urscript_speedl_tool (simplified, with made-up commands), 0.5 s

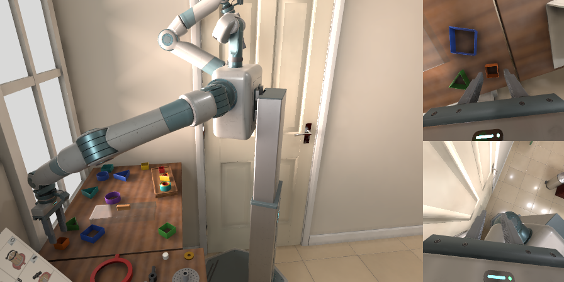R 157 71 1512, 39 91 14, 34 0 -94, 41. L -627 741 855, 0 100 0, -11 0 -99, 57. Base. Camera 807, -1 38 93, 100 2 0

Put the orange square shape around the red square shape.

right: speedl(in_tool([0.001, 0.000, 0.001, 0.00, 0.00, 0.00]), a=5)
right: rq_move(172)
left: speedl(in_tool([-0.004, -0.008, 0.062, -0.01, 0.00, 0.09]), a=5)
left: rq_move(141)
set_base([0.000, 0.000, 0.000])
